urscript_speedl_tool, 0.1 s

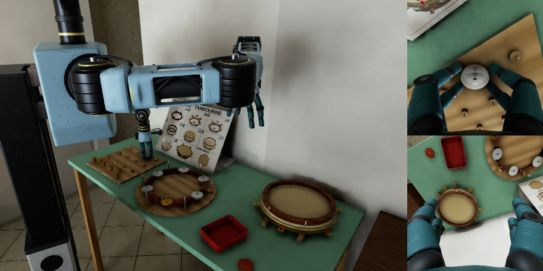R 134 287 851, 0 100 0, -46 0 89, 112, tips 19 -66 131, 19 66 131, -19 66 131, -19 -66 131. L -296 627 1263, 1 100 0, 31 0 -95, 40, tips 18 28 131, 19 -28 131, -19 -28 131, -19 28 131. Base. Camera 651, 0 38 92, 100 0 0

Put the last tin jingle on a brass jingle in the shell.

speedl(in_tool([0.000, 0.000, 0.000, 0.00, 0.00, 0.00]), a=5) # right
rq_move(0) # right
set_thumb([0.000, 0.000, 0.000]) # right
set_index([0.000, 0.000, 0.000]) # right
set_middle([0.000, 0.000, 0.000]) # right
set_ring([0.000, 0.000, 0.000]) # right
speedl(in_tool([0.000, 0.000, 0.000, 0.00, 0.00, 0.00]), a=5) # left
rq_move(189) # left
set_thumb([0.000, 0.000, 0.000]) # left
set_index([0.000, 0.000, 0.000]) # left
set_middle([0.000, 0.000, 0.000]) # left
set_ring([0.000, 0.000, 0.000]) # left
set_base([0.000, 0.000, 0.00])
